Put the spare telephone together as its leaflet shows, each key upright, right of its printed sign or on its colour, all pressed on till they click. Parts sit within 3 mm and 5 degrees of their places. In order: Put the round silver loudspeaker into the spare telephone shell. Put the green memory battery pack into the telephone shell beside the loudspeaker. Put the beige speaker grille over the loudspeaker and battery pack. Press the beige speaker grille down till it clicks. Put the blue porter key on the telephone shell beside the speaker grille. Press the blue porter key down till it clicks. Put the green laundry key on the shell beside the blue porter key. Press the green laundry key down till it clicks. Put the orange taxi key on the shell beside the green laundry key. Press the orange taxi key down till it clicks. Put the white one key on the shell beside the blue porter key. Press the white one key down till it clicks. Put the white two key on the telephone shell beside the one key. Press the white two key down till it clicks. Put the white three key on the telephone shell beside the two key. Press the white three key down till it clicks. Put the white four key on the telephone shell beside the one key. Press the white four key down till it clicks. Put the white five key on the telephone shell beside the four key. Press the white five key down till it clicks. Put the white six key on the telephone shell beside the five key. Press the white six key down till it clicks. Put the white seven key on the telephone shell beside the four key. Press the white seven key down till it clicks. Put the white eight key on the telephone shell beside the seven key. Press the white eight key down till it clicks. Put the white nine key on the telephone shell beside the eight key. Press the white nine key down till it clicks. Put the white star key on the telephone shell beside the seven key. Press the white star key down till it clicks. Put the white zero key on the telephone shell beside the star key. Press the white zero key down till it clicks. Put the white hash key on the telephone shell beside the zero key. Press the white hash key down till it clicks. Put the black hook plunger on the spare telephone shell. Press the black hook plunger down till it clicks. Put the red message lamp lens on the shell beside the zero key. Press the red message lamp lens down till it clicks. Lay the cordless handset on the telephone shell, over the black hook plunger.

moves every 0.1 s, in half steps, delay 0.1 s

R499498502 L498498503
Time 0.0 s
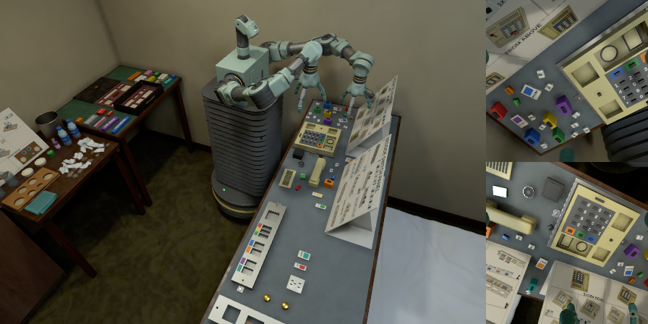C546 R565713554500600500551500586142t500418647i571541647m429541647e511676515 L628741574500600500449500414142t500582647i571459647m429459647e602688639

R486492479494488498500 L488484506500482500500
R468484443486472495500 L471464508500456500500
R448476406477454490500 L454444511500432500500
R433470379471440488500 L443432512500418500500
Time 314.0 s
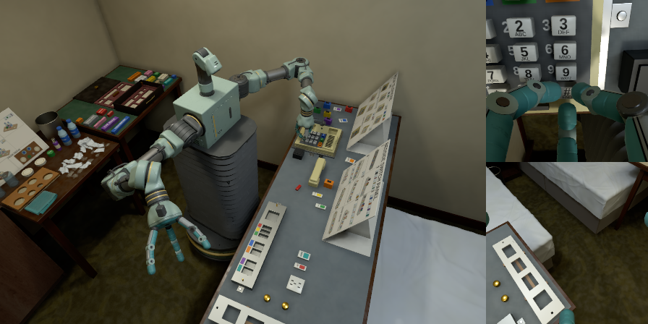C546 R449686348538549421411544485142t500418647i571541647m429541647e382700427 L569780566500600500505500400009t500512647i512493647m489494647e567717636

L499516502t500495500i496503500m505502500
L499522502t500495500i496503500m505503500
L500522503t500500499i496503500
L499516504t500501500i496503500m504503500
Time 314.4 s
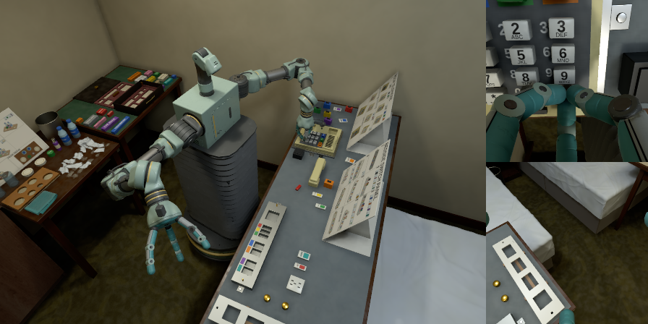C546 R449686348538549421411544485142t500418647i571541647m429541647e382700427 L569781566500600500505500400001t500508647i508495647m493495647e567718636

L501488506t500497499i498501499m502502499
Re504498498 L500460503t500493497i493503496m506503496e501474498
L500454503t500491496i492503495m507504495
Lt500492496i492504495m508505495
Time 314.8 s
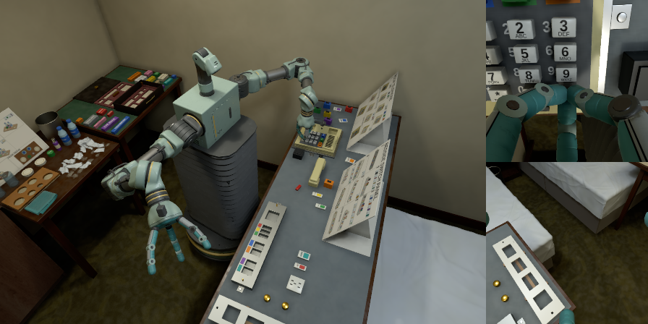C546 R450686348538549421411543485142t500418647i571541647m429541647e382700427 L569777566500600500505500400000t500507646i507496646m494496646e568715636

L495482504t500492496i491505494m509506494
Lt500492496
hold
Li491505495
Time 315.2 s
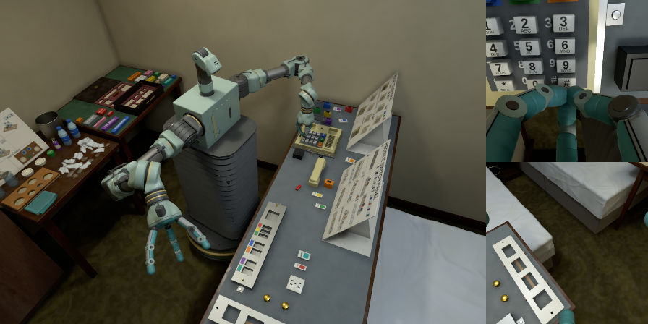C546 R449686348538549421411544485142t500418647i571541647m429541647e382701427 L569775566500600500505500400000t500507646i506496646m494496646e567714636

L508494493500486500500t500495498i494503497m506504497
L518486479500460503500t500496498i497502498m504502498
L532484464500436503500t500497498i497502498m503502498
L541486453501422506500t500497498
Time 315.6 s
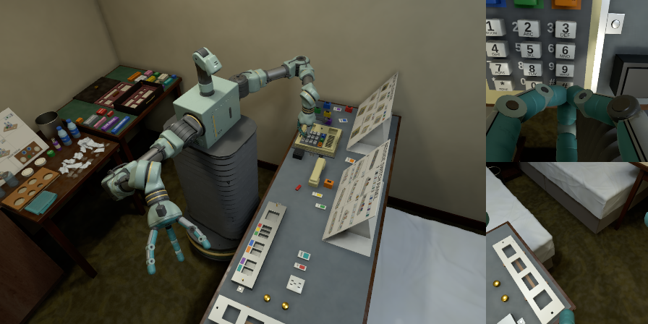C546 R449686348538549421411544485142t500418647i571541647m429541647e382701427 L571774564499600500516500401000t500507647i507496646m494496646e568714635

L544490448502418504500
L543494450502416504500
L542496451502416504500
L543500450504416505500
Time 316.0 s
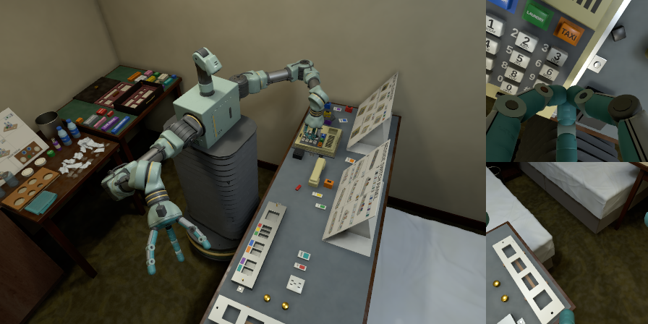C546 R449686348538549421411544485142t500418647i571541647m429541647e382701427 L578772555496600500564503423000t500507646i507496646m494496646e572716624

L544504448505416504500i496502498
L545510447505416504500
L542520451505416504500
L537532458505416504500
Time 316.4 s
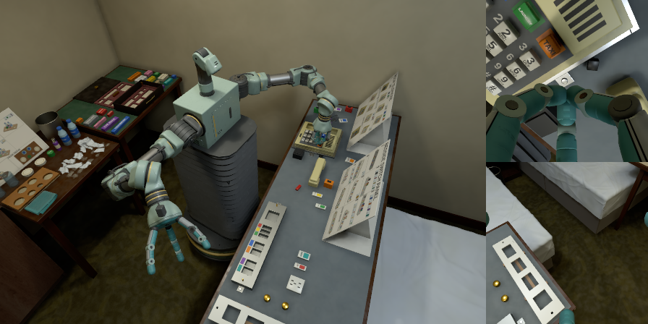C546 R449686348538549421411544485142t500418647i571541647m429541647e382701427 L586774546493600501592507461000t500507646i507496646m494496646e575719614

L524534471505430504500
L514524485504456501500
hold
hold
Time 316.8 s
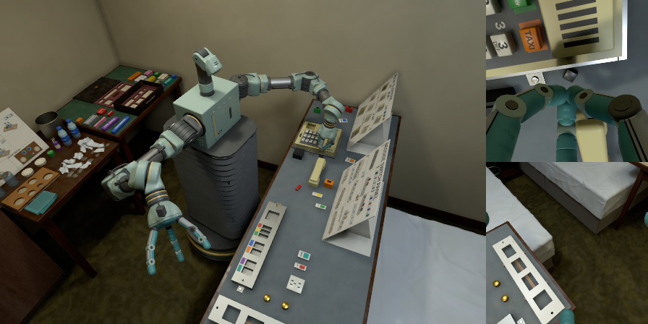C546 R449686348538549421411544485142t500418647i571541647m429541647e382701427 L589779542491600501599509490000t500507646i507496646m494496646e575722610

Lt500496499m504503498
hold
L499502502
L502524501t500496498
L502546501
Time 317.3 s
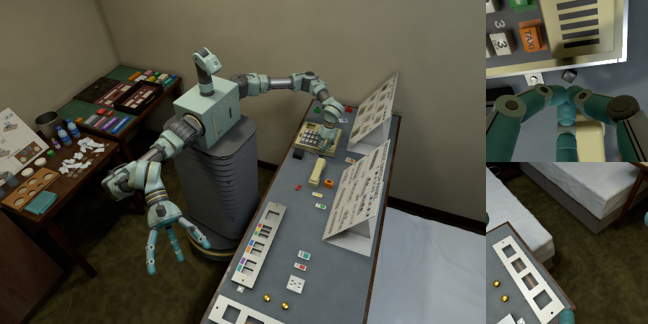C546 R449686348538549421411544485142t500418647i571541647m429541647e382701427 L589779542492600501599509492000t500507647i507496646m493496647e575723609

L502554501
L502546501t500497498m504503498
L500530503
L499516502
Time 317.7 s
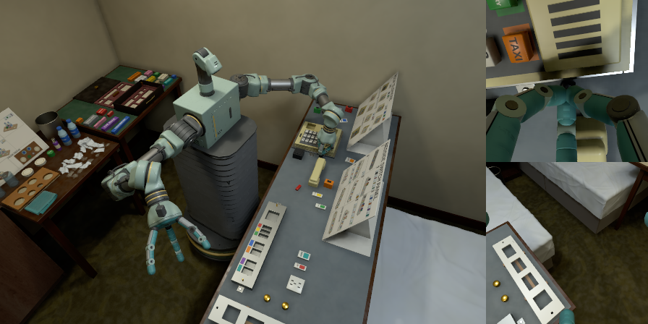C546 R449686348538549421411544485142t500418647i571541647m429541647e382701427 L590787541491600501599509491000t500507647i507496646m493496647e575727609

L489508494
L480504487
L473502480
L470500477499500502500t500494498i494503497m505503497
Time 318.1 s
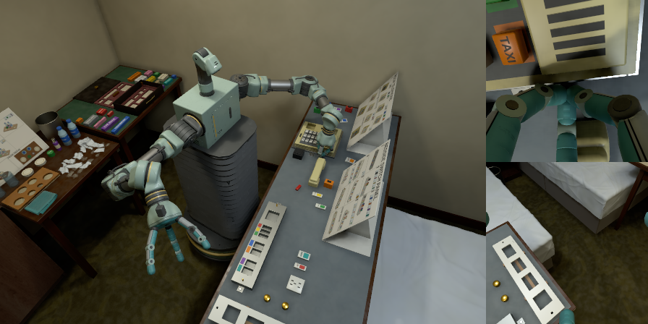C546 R449686348538549421411544485142t500418647i571541647m429541647e382701427 L588788540492600501599508492000t500507647i507496646m494496646e575728607

L476498482t500491496i490505495m509505495
L484492491
L493482500
L498472503t500493496i492505495m508505495
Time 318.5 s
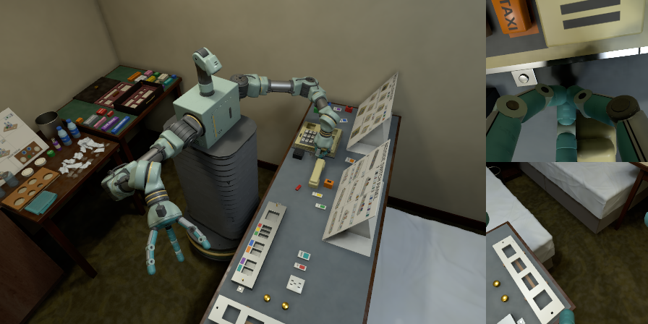C546 R449686348538549421411544485142t500418647i571541647m429541647e382701427 L585788537491600501599509492000t500506647i506496646m494496646e575728606

L499474504t500492496i491505495m509506495
L499484502i491506494m509506494
hold
hold
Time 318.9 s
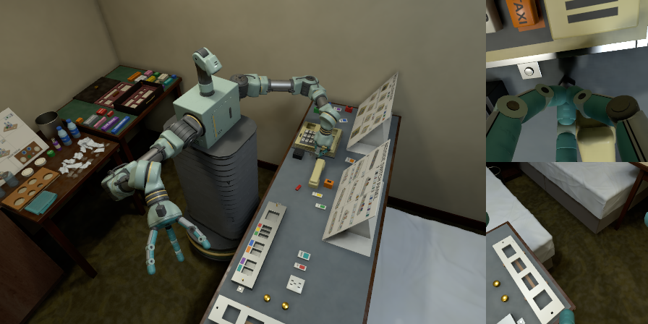C546 R449686348538549421411544485142t500418647i571541647m429541647e382701427 L584785537491600501599509492000t500506647i506496646m494496646e575727606

hold
Lt500495498i494503497m506504497
L500482503498504499500t500496498i496502497m504503497
L500456503498508499500t500504499i503498499m497499499
L498434503498522496500t500512499i510494500m490494500
